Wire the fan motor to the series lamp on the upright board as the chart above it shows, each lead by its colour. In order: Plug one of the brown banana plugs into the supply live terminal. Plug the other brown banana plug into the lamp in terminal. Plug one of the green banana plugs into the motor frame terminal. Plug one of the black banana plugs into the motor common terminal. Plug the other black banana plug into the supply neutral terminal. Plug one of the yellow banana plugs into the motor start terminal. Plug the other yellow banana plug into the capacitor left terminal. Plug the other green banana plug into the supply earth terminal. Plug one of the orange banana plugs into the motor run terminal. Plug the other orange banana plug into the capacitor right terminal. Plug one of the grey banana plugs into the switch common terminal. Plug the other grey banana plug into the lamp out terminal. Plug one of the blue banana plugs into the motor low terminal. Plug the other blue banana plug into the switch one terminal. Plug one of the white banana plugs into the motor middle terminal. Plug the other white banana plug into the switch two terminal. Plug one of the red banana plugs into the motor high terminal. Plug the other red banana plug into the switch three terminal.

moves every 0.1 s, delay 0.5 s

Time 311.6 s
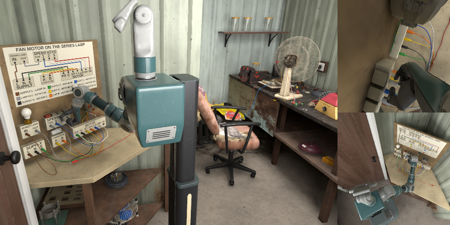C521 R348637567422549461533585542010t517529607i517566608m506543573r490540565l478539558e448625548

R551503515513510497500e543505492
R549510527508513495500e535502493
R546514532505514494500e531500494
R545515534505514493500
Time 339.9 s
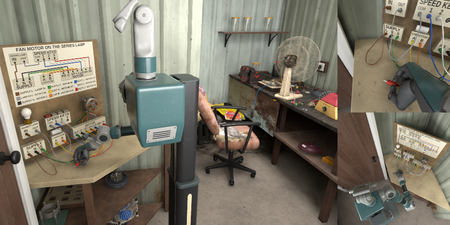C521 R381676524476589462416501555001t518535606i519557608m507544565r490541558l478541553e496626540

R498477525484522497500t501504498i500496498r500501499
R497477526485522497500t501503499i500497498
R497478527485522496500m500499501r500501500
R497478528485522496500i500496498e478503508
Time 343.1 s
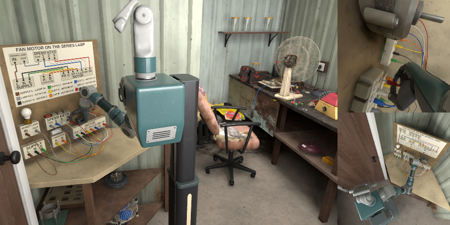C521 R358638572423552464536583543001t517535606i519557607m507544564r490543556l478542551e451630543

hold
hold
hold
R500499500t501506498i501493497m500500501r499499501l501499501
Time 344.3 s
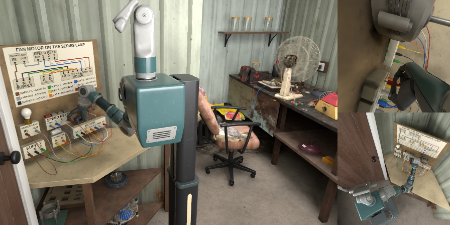C521 R355637574423553463536583543000t517535605i521557608m507544564r490542557l478541552e449629544

R490496504500500501500
hold
hold
hold
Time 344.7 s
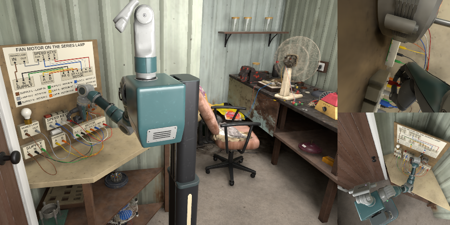C521 R354637574423553463537583543000t515536605i518557608m507545563r490543556l478542551e448627545

hold
hold
hold
hold
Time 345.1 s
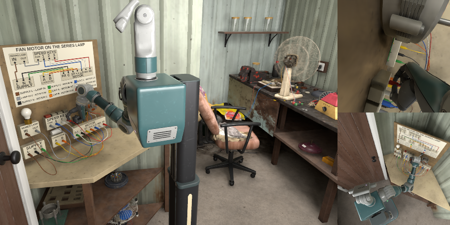C521 R353637575423553463537583542000t515537605i518557608m507545563r490543556l478542551e446626546

hold
R498496499t506520487i505478484
R500497498t502510495i502489494
R501498498t499500500i500499500
Rt500499500i500501500
Rt500498500i500501500
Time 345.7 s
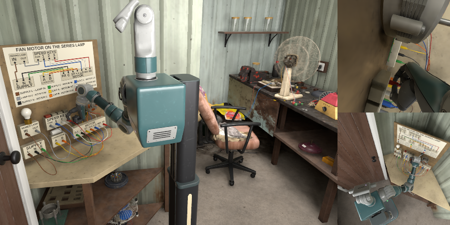C521 R353637575423553463537583542000t515537605i518557608m507545563r490543556l478542551e446626546

Rt500498500i500502499
Rt500496500i500503499
Rt501494501i499506499m500499505r500498503l501498502
Rt502496501m500500506r500499503l500499503
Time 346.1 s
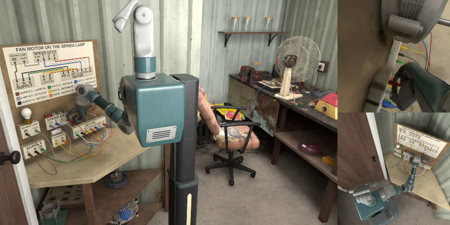C521 R353637575423552464536583542001t514536605i518558609m507545563r490543556l478542551e447627545

R505497499i500502500m500500506r500498507l501498505
R515491500502499501500t502500500m500500505r500500504l500499503
R527485496505498503500t501500500m500499504r500500504
R539482488509496506500m500499504r500500502l500500502
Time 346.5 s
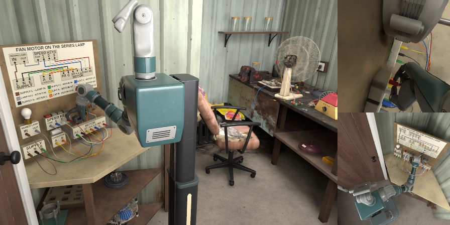C521 R352637575423552463536583543006t514533605i518562608m507545563r490543556l478542551e447627545

R547482484511494508500r500500502
R552483490512493509500r500500502
R553484497512493509500l501500502e549509483
R553486502512494508500r500499501
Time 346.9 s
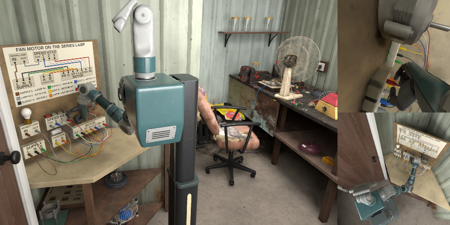C521 R356634575423552464535582545010t517530606i518565608m507545571r490541562l478540556e449627545

R553486505512494508500r500499501
R553487506511494508500
R552487507511494508500
R552487507512494508500
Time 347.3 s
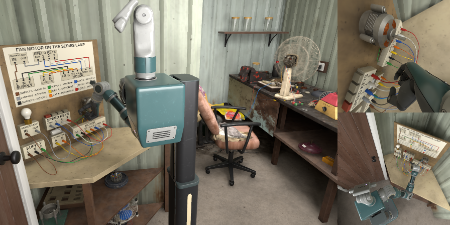C521 R377627571420548465520577560010t517530606i518565608m507544574r490541565l478540558e466633540

R552487506512494508500
R552487504512493508500
R550487501512493509500
R545488496513494509500
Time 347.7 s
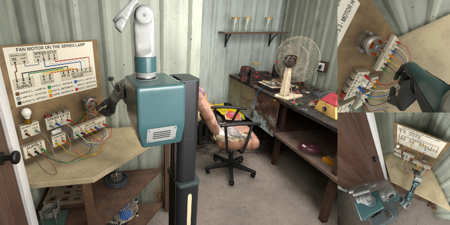C521 R400621573417544466505567574010t517530606i518565608m507544574r490540566l479540559e486636530

R537490491512494508500e501507471
R525491488510495507500e486512480
R513493489507496505500e484511489
Re491506497
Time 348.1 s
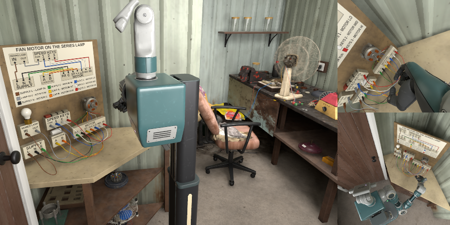C521 R423615576415540466490552585010t517530606i518565608m507544574r490540566l479540559e501635518

R501499498
hold
hold
hold
